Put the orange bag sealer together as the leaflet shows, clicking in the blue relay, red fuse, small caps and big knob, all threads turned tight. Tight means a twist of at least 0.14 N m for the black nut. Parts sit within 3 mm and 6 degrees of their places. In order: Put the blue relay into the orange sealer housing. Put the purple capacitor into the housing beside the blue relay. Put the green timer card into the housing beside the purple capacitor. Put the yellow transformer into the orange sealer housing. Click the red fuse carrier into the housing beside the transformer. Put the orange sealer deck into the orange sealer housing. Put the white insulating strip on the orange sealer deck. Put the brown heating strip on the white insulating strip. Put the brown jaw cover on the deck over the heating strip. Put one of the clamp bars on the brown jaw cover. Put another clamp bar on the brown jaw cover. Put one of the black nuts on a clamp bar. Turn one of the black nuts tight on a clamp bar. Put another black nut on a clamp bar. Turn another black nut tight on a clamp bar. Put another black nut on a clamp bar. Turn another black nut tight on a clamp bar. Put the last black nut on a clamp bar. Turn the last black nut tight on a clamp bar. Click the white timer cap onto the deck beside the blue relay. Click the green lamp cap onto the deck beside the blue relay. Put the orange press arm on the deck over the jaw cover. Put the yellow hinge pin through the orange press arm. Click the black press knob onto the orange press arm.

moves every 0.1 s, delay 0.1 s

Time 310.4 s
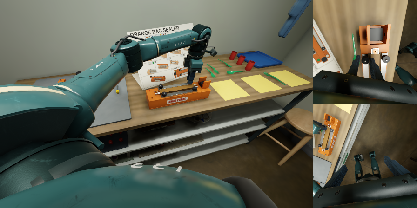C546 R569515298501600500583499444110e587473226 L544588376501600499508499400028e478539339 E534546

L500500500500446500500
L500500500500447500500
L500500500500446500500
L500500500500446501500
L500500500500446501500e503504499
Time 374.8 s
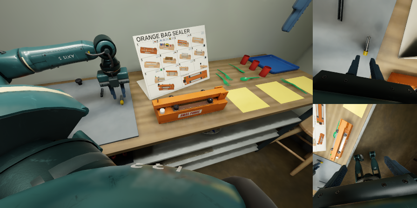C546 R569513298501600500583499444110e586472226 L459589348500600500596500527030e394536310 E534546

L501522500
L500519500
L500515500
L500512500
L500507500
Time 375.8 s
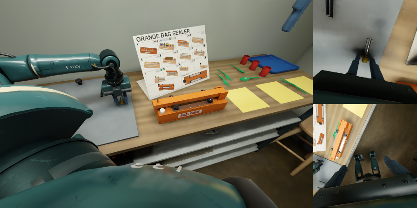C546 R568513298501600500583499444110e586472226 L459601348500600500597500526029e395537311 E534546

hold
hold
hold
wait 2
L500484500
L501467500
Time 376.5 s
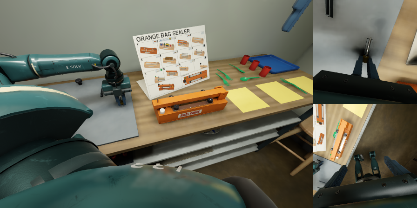C546 R568513298501600500583499444110e586472226 L459601348500600500597500526014e395537311 E534546

L507455499
L515452497
L526455495
Re500500501 L536462493e526496528
L545474492
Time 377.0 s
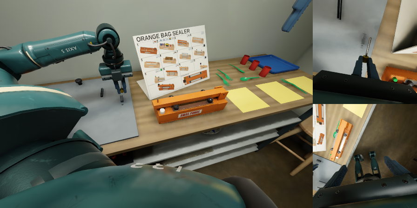C546 R568513298501600500583499444110e587472226 L465579347500600500597500526014e398536315 E534546

L551484491
L553494489500500500500
L554498489
L555500489
L555500489
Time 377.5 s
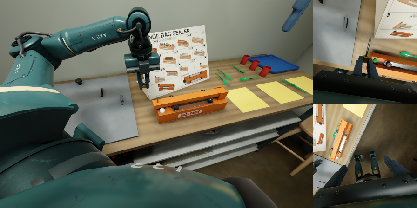C546 R568513298501600500583499444110e587472226 L492571342499600500597501526014e419534332 E534546

L554499489e550494517
L554499489
L554499489
L554500489
L554500490
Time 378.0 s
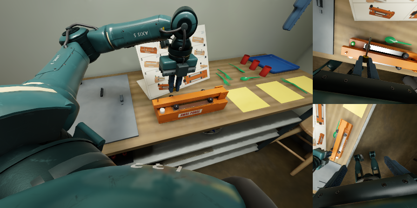C546 R568512298501600500583499444110e586472226 L520570336499600500597501526014e447531341 E534546

L555500490
L555499489
L554499489
L554499490
L554500490
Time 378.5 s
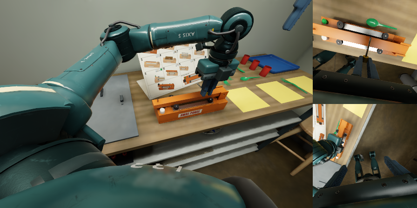C546 R568512298501600500583499444110e586472226 L549570330499600500597501526014e476530339 E534546

L555501489
L553505490
L542517492
L529529495
L514532499
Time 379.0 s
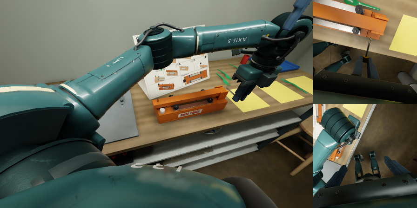C546 R568512298501600500583499444110e586472226 L576573325499600500597501526014e502529327 E534546

L504527500
L500516501
hold
hold
hold
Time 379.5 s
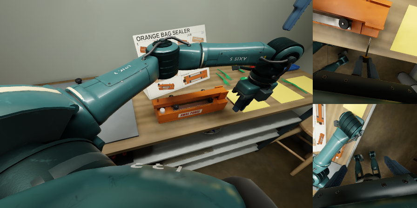C546 R568512298501600500583499444110e586472226 L580584324500600500597500526014e505535325 E534546

L498500504
L497500507500501500500
L498500506
hold
hold
hold
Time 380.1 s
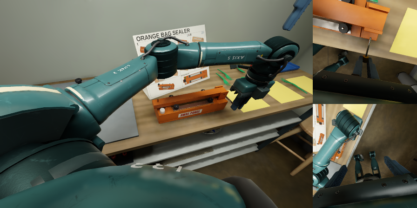C546 R568512298501600500583499444110e586472226 L579584327500600500597500525014e504535325 E534546

L500500501
L499500502
L499500504
L499500505
L499500506
L498500506
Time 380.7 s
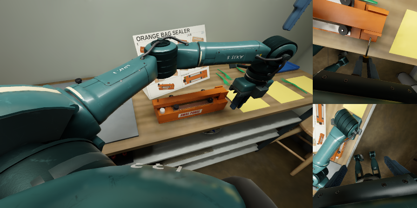C546 R568512298501600500583499444110e586472226 L579584328500600500597500525014e504535326 E534546

L498500506
L499500506
L499500505
L499500505
L498500506
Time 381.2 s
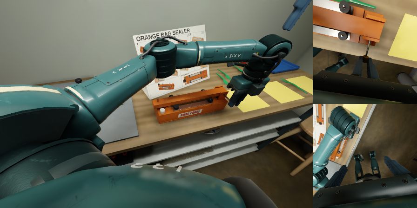C546 R568512298501600500583499444110e586472226 L578584331500600500597500525014e503535326 E534546

L498500506
L498500506
L499500505
L499500505
L499500506
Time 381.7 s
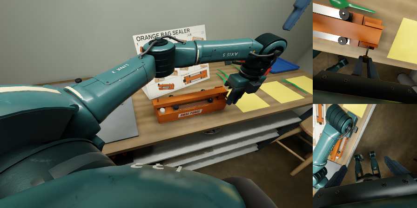C546 R568512298501600500583499444110e586472226 L577584334500600500597500525014e502535327 E534546

L498500506
L498500506
L499500505
L499500505
L499500505
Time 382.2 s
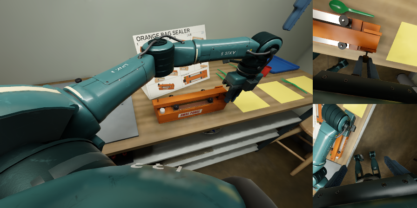C546 R568512298501600500583499444110e586472226 L576584337500600500597500525014e502534327 E534546

L498500506
L498501506
L499501506
L499501506
L499501506499500500500
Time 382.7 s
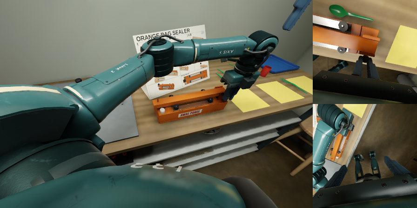C546 R568512298501600500583499444110e586472226 L576584340500600500597500525014e502534327 E534546

L498501506
L499501506
L499501505
L500500500
hold
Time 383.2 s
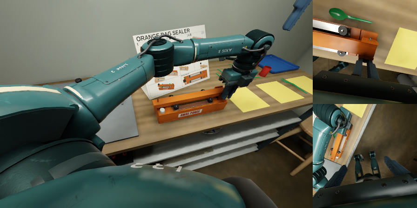C546 R568512298501600500583499444110e586472226 L575584342500600499597501525014e502534327 E534546

hold
hold
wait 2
L500501500500500500510
L500501500500500500509
hold
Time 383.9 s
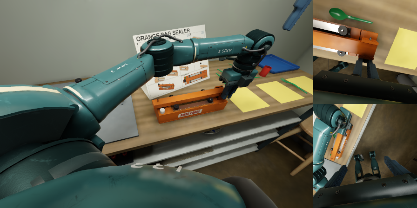C546 R568512298501600500583499444110e586472226 L575584342500600499597500525016e501534327 E534546

hold
hold
hold
L500484500
L497469501
